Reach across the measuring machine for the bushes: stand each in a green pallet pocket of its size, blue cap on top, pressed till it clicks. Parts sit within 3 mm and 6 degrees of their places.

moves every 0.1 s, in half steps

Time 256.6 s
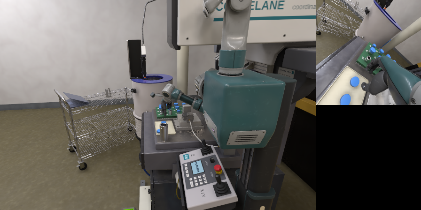C521 R507636550500600501491499600035t515522625i524572626m506572625r490541566l478540559e582610487

R489548481
R497542495
R500528497
R501514498
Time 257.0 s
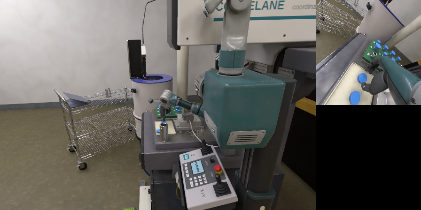C521 R506644548500600501493500600035t515522625i524572626m506572625r490541566l478540559e581613485

R501504498
hold
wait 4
R502498501
hold
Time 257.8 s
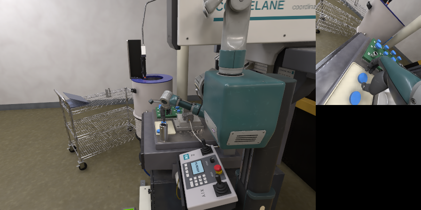C521 R506645548500600500493500600035t515522625i524572626m506572625r490541566l478540559e581613484

hold
hold
R501508498t500498500i500503500m500503500
R501516498t500497500m500504500
R501522498i500503500
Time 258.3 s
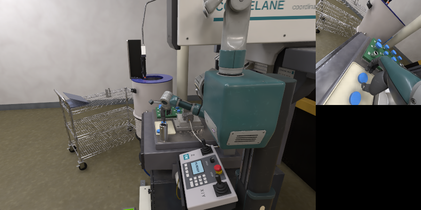C521 R506646548500600500493500600039t515520625i524574626m506574625r490541566l478540559e581613484

R500522500
R501520498t500499500
R500512497e502498501
R500506497
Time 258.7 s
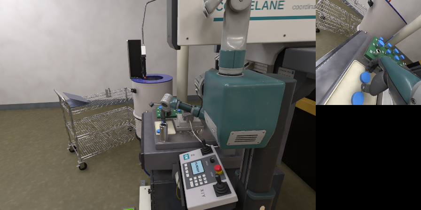C521 R506650548500600500493500600042t515519625i524575626m506576625r490541566l478540559e581614483

hold
hold
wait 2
R500500497t500505500i500494500m500496500
hold
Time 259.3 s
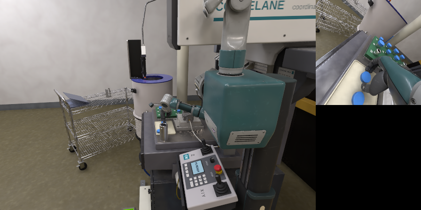C521 R506651548500600500493500600037t515521625i524572626m506574625r490541566l478540559e581614483

Rt500505500i500494500m500496500
R500500497t500504500m500496500
Rt500503499m500499500
R500498497t500507499i499496499m500498500r500500498l501500499
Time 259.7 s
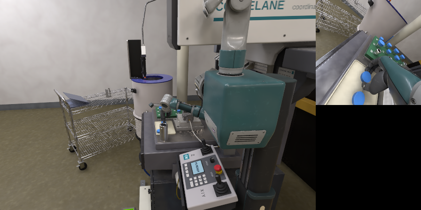C521 R506651548500600501493499600032t515523624i524570626m506571625r490541566l478540559e581614483

R500486497t501508498i499494498m500498499r500500497l501500497
R498468499t501510498i499493498m500496499
R498442499m500496499r500500497
R500422500t501510498i499493499r500500497l500500498
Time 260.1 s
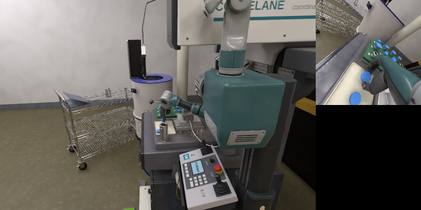C521 R506645548500600501493499600030t515524624i524569625m506570625r490541562l479540556e581613485

R508416506500498500500l501501498e498474529
R514424518500496500500r500500497l501501498e502470530
R528444542498490499500t501511498l500501498
R542464566498484499500r500501497l500500498
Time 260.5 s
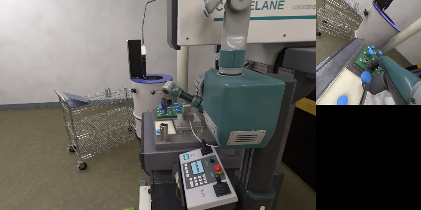C521 R510630554500600500488500599030t515524624i524569626m506570625r490541559l479541553e582607490

R557484580500478500500
R565494582502474501500m500496499l500501498
R572498580500472500500r499501499
R576498578500470500500t502510498r499501499
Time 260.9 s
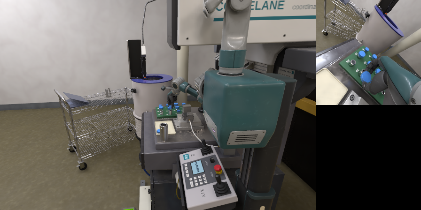C521 R523628571500600499470501595030t515524624i524569626m506570625r490542557l478542551e587603491

R579496574502470501500t502509498m500497499
R581498571502470501500i499494499r500501499
R584498568503472500500
R581500566501476498500t501509498
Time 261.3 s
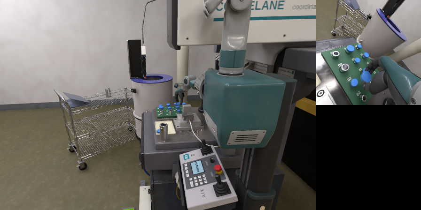C521 R540628586500600500451500587030t516524624i524569626m506569625r490543556l478542551e591597493

R570500557501482498500
R557502547500486500500
R539504531503492500500
R525506517503496500500
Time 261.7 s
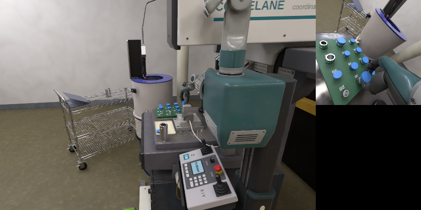C521 R551629595500600500444500583030t515524624i524569626m506569625r490543556l478542551e589592498

R511506506
hold
R497500498
hold
hold
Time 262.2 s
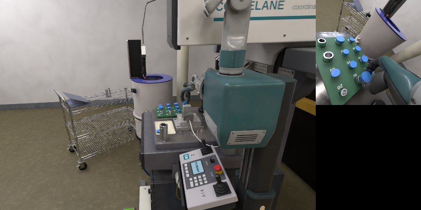C521 R552630596500600501444499583030t515524624i524569626m506569625r490543556l478542551e589592498

hold
hold
hold
R498500496
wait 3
R497516498
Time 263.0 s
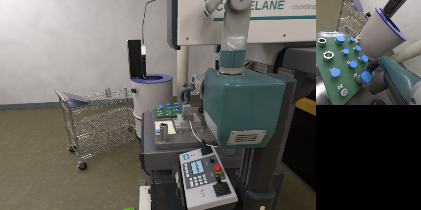C521 R552630596500600501444499583030t515524624i524569626m506569625r490543556l478542551e589592498

R497530498
R500532497
R500522497
R498516496t500508498
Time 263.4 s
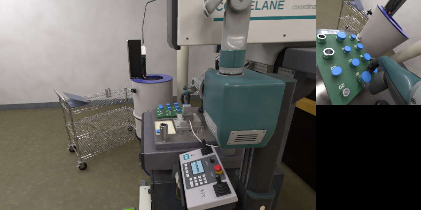C521 R552637596500600500444500583030t515524624i524569626m506569625r490543556l478542551e588594497

R498512496
R500510497
R500512497t500511498i499493498
Rt501512498i499492498m500496499
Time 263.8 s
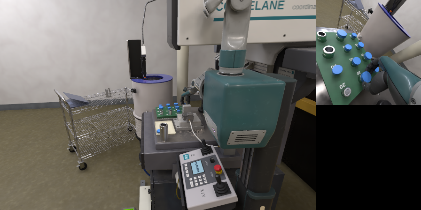C521 R552639596500600500444500583030t514524624i524569626m506569625r490543556l478542551e587595497

hold
R498498496
hold
Rt502510498i499494498m500497499
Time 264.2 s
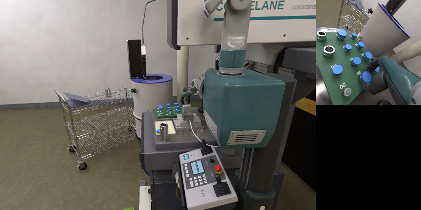C521 R552639596500600501444500583029t514524624i524568626m506569625r490543556l478542551e587595497

Rt502509498
hold
Rt501504500i500497500m500499500
Rt499500500i500500501m500500501
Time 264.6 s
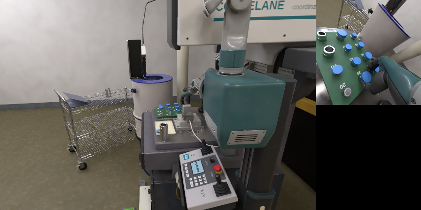C521 R552639596500600501444500583031t515524625i524569626m506570625r490543556l478542551e587595497

Rt500499500i500501500m500501500
Rt500499500i500501500m500502500
Rt500498500i500502500
Rt500497500i500503500m500503500
hold
Ri500502500m500501500r500500503l500498504
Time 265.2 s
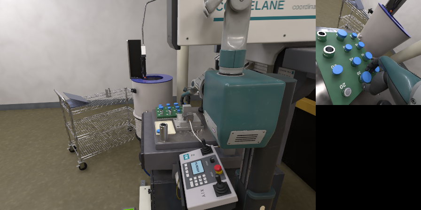C521 R552639596500600500444500583037t514521625i524572626m506573625r490543556l478542551e587595497

Rt501499500r500499504l500499503
Rr500498507l501498506
R497492495r500499504l501499504
R492480491r500501503l500500503
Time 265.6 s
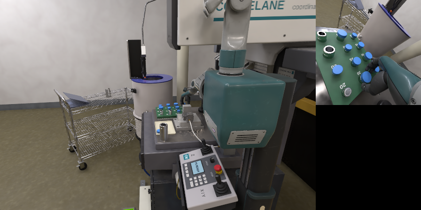C521 R552639596500600500444500583039t515520625i524574626m506573625r490541562l479539557e588595497

R478470480r500500502l500500502
R456468463r500500502l500500502
R435476444498502499500e513508487
R419486431498504499500r500499501
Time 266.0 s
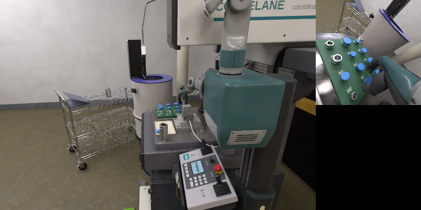C521 R544633589500600501444500583039t515520625i524574626m506573625r490541565l479539559e590596494

R414494425500506500500r500499501
R414498422499506502500
R419500419499506502500
R425500414500506500500
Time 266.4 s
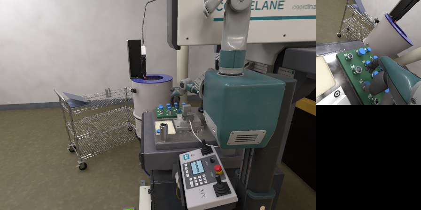C521 R527633574500600500448500585039t515520625i524574626m506573625r490540565l479539559e591601490

R433500407500506500500
R440500402500506500500
R448500398499506502500
R456502394497506500500
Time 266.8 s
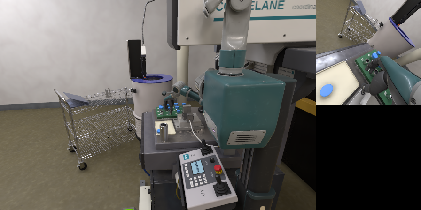C521 R514633555500600501452499588039t515520625i524574626m506573625r490540566l479539559e591607485

R465506396498506499500
R468516401
R476528420500502500500
R484544449e504516475
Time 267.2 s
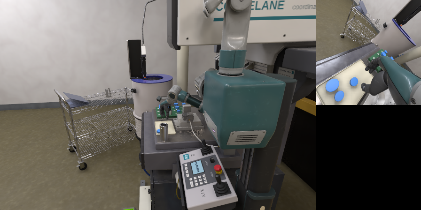C521 R508636536500600501454499589039t515520625i524574626m506573625r490540566l479539559e591612478

R493546477
R498540493m500501500
R500526497
R501514498
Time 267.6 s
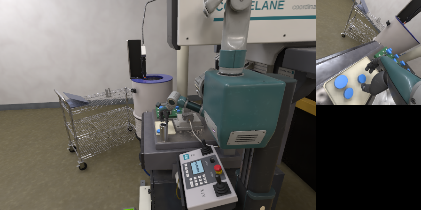C521 R507644533500600501455500589039t515520625i524574626m506574625r490540566l479539559e591614475

hold
hold
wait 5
R500500500
hold
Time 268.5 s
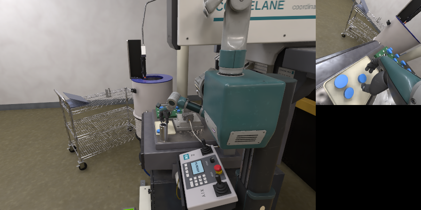C521 R507644534500600501455500589039t515520625i524574626m506574625r490540566l479539559e591614475

hold
hold
R500508497
R501516496
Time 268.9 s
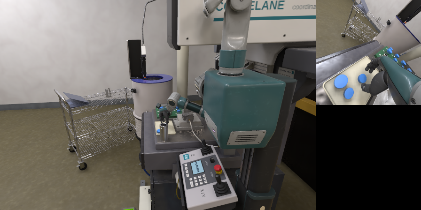C521 R507645534500600501455500589039t515520625i524574626m506574625r490540566l479539559e591614475

R501524496
R500526497
R500522497
R498514499
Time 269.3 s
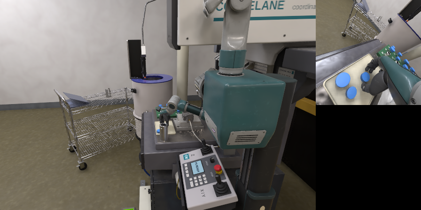C521 R507650533500600501454500589039t515520625i524574626m506574625r490540566l479539559e592615473

hold
R500502497
R500500497
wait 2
R500500497t500506500i500493500m500495500
R500502497
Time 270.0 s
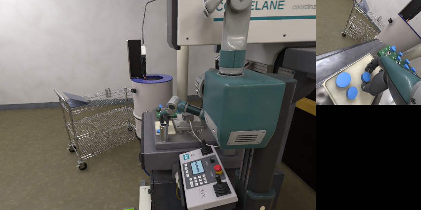C521 R507651533500600501455500589037t515520625i524572626m506573625r490540566l479539559e591616472

Ri500493499m500495500
Rt500504500m500495500
R500500497t500503499i499496499m500499499
Rt501508498i499495499m500498499r500500498l500500498
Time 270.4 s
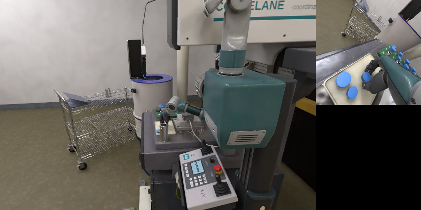C521 R507651533500600501455500589026t515525625i524566625m506567625r490540566l479539559e591616472

Rt501507498r500500497l501500497
R498498499t501505499
R498486499r500500497l501501498
R500470497t501506499i499494499m500498500r500500497l500500498
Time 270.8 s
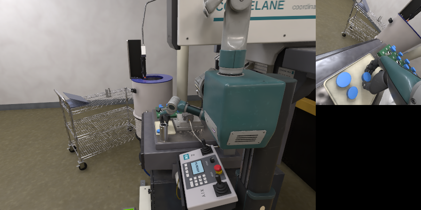C521 R507650533500600501455500589025t515526624i524566625m506567625r490540562l479540556e591616472

R500446497t501508499l500500498
R500428500t501508498m500498499r500500497l500500498
R498422509500502500500t501509498i499494499m500497499l500501498
R497430523500504500500t501508498r500501497l500501498e485476545
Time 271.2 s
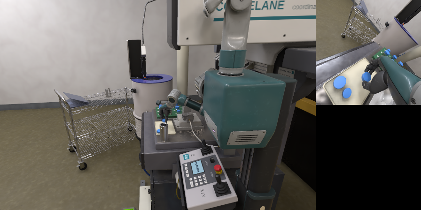C521 R507638534500600501455499589024t515527624i524566626m506567625r490540559l479540554e591613477

R493446551498512499500
R494464576498520499500
R490480594500528500500r499501499l500501499
R491490599502532501500
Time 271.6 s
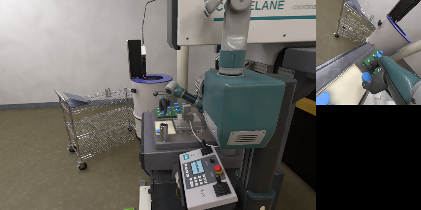C521 R506630545500600500464500593024t515527624i524566626m506567625r490541557l478541552e583609487

R489496601503534500500r500501499
R490498597501532498500t501509498i499493498m500497499r500502499e445474548
R492502585501526498500t501510498m500496499l500500499e452472541
R496502570503518500500e463476532
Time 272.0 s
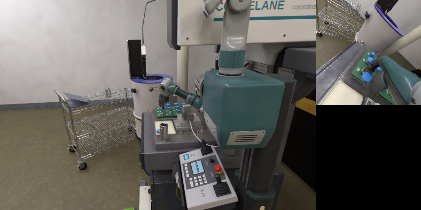C521 R504629568500600499487501599024t515527624i524565626m506567625r490543556l478542551e572605496

R497506546502510501500
R499508527502506501500m500497499
R500506513t501509498
R499504504t501508498m500498499
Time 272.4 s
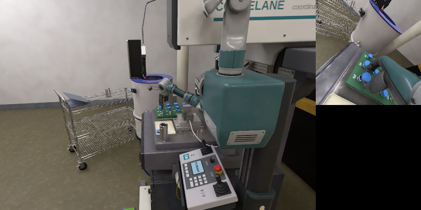C521 R503631575500600499493501600024t515526624i524565626m506566625r490543556l478542551e568603498

Ri499494498
hold
Rt502509498
Rt502512498i499493499m500496499
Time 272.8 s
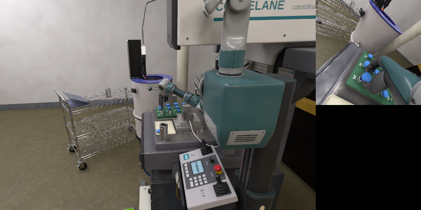C521 R503631575500600500492500600024t514526624i524565625m506567624r490543556l478542551e568603498

Rt502513497i499493498
Ri499492498
Rt502510498
R501508498t502508498i499494498m500497499
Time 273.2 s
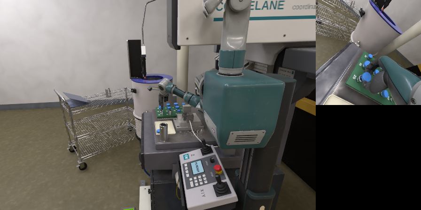C521 R503631575500600500492500600024t515527624i524565626m506567625r490543556l478542551e568603498

R500522500t502507499
R500530500i499495499m500498499
R500526500r500499501l501500501
R501518498
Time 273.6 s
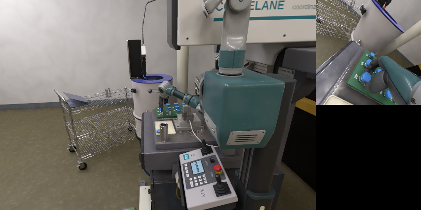C521 R503636576500600500492500600025t515526625i524565626m506567625r490543556l478542551e568604497

R500514497t501507498
R500512497t501506499
R501512498t501505499i499495499m500499500r500500501l500500501
R501510498t501506499l500499501
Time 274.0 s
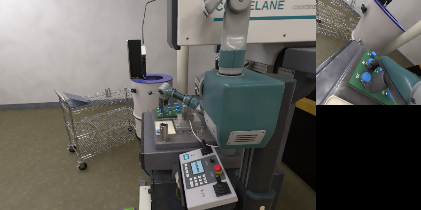C521 R503639576500600500492500600025t515526625i524565626m506567624r490542557l478542552e568605497

Rm500498500
hold
hold
Rt500503499i500498499m500499499
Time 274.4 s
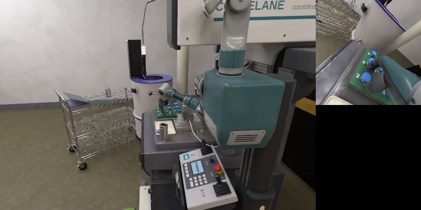C521 R503640576500600500492500600025t515526625i524565626m506567625r490542558l478541553e568606497

Rt500501500i500499500m500501500
Rt500499500i500501500
Rt500498500i500502500m500502500
Rt500498500i500502500m500503500
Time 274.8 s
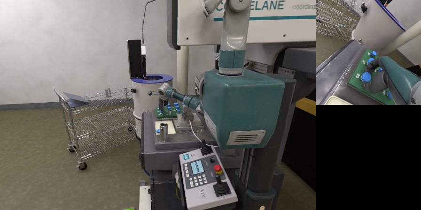C521 R503640576500600500492500600028t515524625i524567626m506568625r490542558l478541553e568606497

Rt500497500i500503500m500503500
Ri500506500m500503500r500500502l500500502
Ri499504499r500498504
Rr500500504l501498503
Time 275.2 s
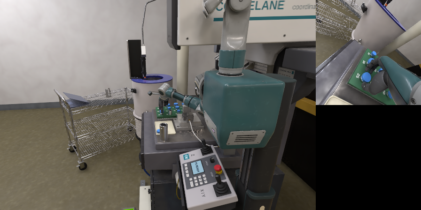C521 R503640576500600500492500600034t515522625i524571626m506571625r490542559l478541554e568606497

Rr500501503l501498503
R501492496r500500503l501499503
R501478493r500500502
R500466477500496500500l500500502
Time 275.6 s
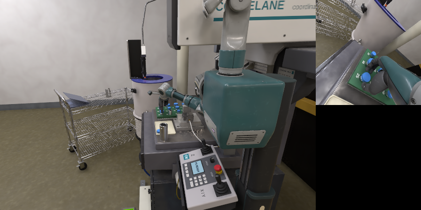C521 R503638575500600500492500600035t515522625i523572625m506572625r490542564l479539558e568605497

R497462452500488500500r500499501
R496470431500478500500l500500502e535504484
R495482419500468500500r500499501e543506481
R496492421498462499500r500499501
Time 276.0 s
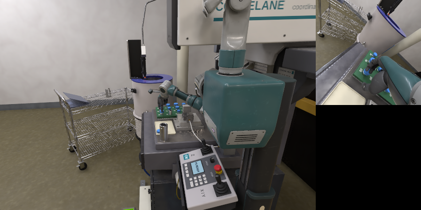C521 R502633566500600500482500598035t515522625i523572625m506572625r490541565l479539559e575606494

R497498426498460499500
R496498434500462500500
R495500435500462500500
R495500438497460500500
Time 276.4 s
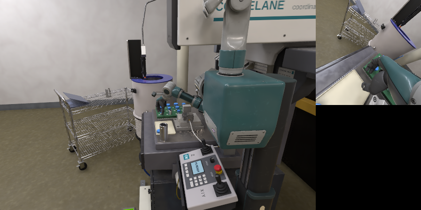C521 R501632550500600501453499589035t515522625i523572625m506572625r490540566l479539560e582608489

R495500438497460500500
R495500438499462502500
R494500437500462500500
R495500435500460500500
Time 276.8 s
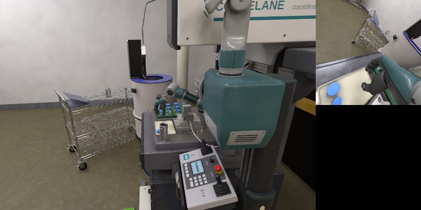C521 R500632538500600501431500573035t515522625i523572625m506572625r490540566l479539560e589608485

R495500432498460499500
R496506428497462500500e529488489
R495514422499464502500
R496530431499470502500
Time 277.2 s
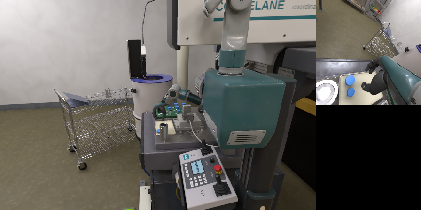C521 R499633524500600500414500552035t515522625i523572625m506572625r490540566l479539560e595606482

R496544454500480500500
R497548478
R499542492
R500528497
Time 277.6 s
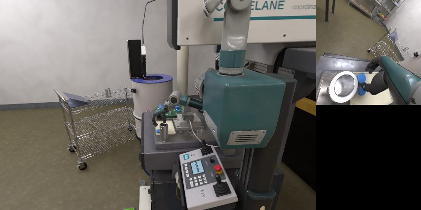C521 R498642518500600501410500544035t515522625i523572625m506572625r490540566l479539560e597608478

R498514499
hold
hold
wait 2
R500508497t500497500i500503501m500503501
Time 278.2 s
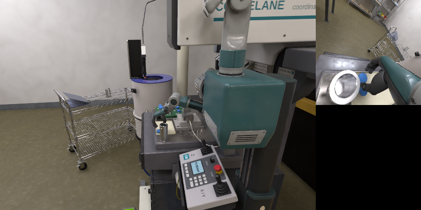C521 R498644518500600500410500544035t515522625i523572625m506572625r490540566l479539560e596608478

R498516499
R498522499i500502500m500503500
R500520497
R500518497
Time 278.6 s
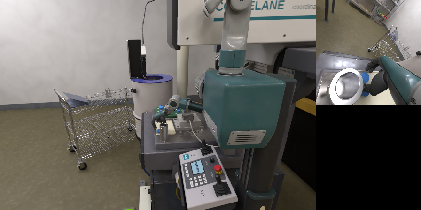C521 R498648518500600500410500544041t515519625i523575625m506575625r490540566l479539560e596609477

R500512497
hold
hold
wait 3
R501500498t500506500i500495500m500495500
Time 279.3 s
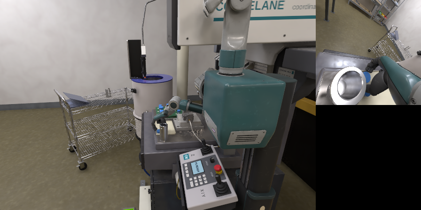C521 R498649518500600500410500544041t515519625i523575625m506575625r490540566l479539560e596610476

R501502498
Rt500506500i500495500m500495500
Rt500502500i500499500m500499500
Rt501506498i500498499m500498499r500500499l500500499
